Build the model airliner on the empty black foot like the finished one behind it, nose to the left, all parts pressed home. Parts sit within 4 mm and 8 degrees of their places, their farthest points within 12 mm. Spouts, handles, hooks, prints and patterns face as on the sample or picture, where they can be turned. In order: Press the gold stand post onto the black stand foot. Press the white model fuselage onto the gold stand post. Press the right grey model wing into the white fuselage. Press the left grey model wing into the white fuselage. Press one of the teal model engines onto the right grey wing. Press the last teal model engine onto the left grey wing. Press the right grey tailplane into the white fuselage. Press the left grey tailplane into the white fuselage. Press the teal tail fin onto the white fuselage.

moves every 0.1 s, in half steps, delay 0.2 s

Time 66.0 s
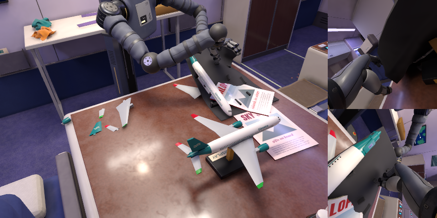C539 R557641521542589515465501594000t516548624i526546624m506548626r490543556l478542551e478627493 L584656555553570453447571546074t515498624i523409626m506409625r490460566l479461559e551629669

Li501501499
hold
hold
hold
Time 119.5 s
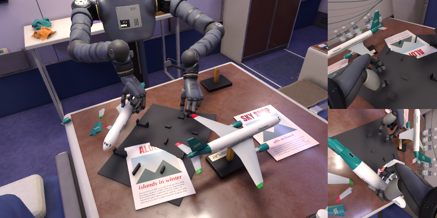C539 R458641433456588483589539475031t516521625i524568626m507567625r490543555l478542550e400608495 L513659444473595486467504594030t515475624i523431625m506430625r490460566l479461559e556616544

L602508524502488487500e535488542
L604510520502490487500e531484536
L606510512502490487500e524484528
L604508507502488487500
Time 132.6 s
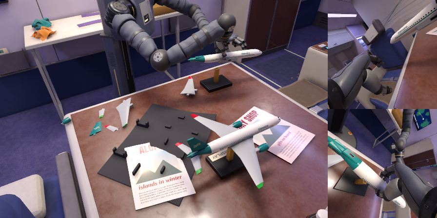C539 R561637522527596503477503597031t515521624i524568626m506567625r490543555l478542550e488622488 L593657567551577462435564542074t515498624i523409625m506409625r490460566l479461559e543631676

R488514496504490500500 L471498468497510492500
R496512500 L487500485
R499510502 L497500496498502499500
hold
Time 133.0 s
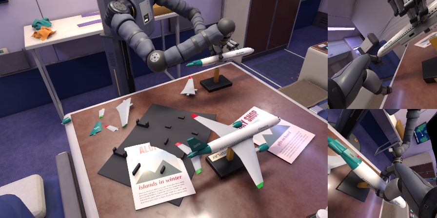C539 R557639521527596512463499593031t515521624i524568626m506567625r490543555l478542550e485621485 L583656556553571454447570547074t515498624i523409625m506409625r490460566l479461559e542634671

hold
hold
hold
hold
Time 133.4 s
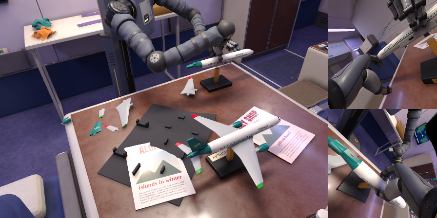C539 R557641522526596512463498593031t515521624i524568626m506567625r490543555l478542550e485622485 L583656555553570453447571547074t515498624i523409625m506409625r490460566l479461559e542635670

hold
R502498501
hold
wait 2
R497500501500498500500
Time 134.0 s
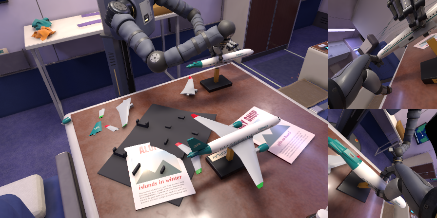C539 R557641522526596512463498593031t515521624i524568626m506567625r490543555l478542550e485622485 L583656555553570453447571547074t515498624i523409625m506409625r490460566l479461559e542635670

R497504501
R500508500
R500508500
R500506500
R500504500t504531490i497483495
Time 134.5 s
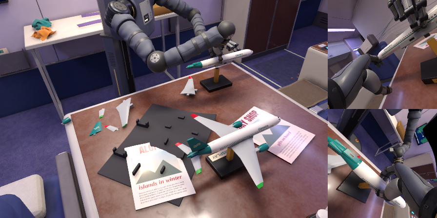C539 R557642522526596512462498593031t515521624i524568626m506567625r490543555l478542550e485622486 L583656555553570453447571547074t515498624i523409625m506409625r490460566l479461559e542635670

R500504500
R500504500
R498506499
R498506499
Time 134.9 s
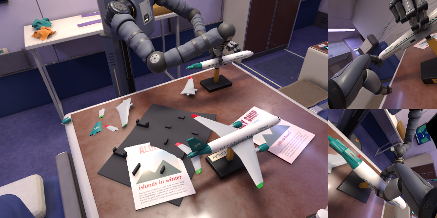C539 R557643522526596512462498593031t515521624i523568626m506567625r490543555l478542550e485623486 L583656555553570453447571547074t515498624i523409625m506409625r490460566l479461559e542635670

R500506500
R499504502
R499502502
hold
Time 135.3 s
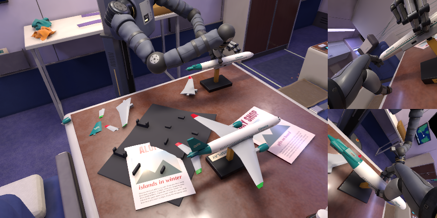C539 R557645522526596512462498593031t516521624i523568626m506567625r490543555l478542550e485623486 L583656555553570453447571547074t515498624i523409625m506409625r490460566l479461559e542635670

hold
R499500502t503536487i498480494m500486494
R500504500t504538486i498480493m500485494
R500506500i498479493
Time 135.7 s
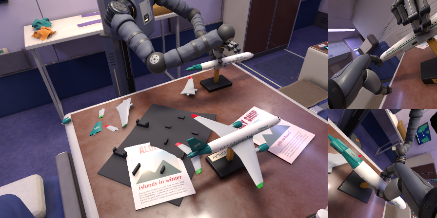C539 R557645522526596512462498593031t516521624i523568626m506567625r490543555l478542550e485623486 L583656555553570453447571547074t515498624i523409625m506409625r490460566l479461559e542635670

R498508499500498500500
R497510501
R498512499500498500500
R498516499500498500500
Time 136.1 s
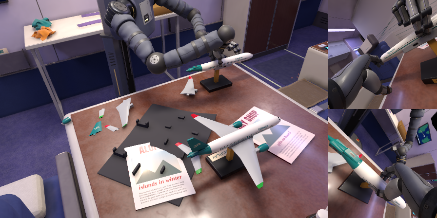C539 R557646522526596513462498592031t515522624i523568626m506567625r490543555l478542550e484624486 L583656555553570453447571547074t515498624i523409625m506409625r490460566l479461559e542635670

R500520500
R500520500
R498522499501498503500
L501502498
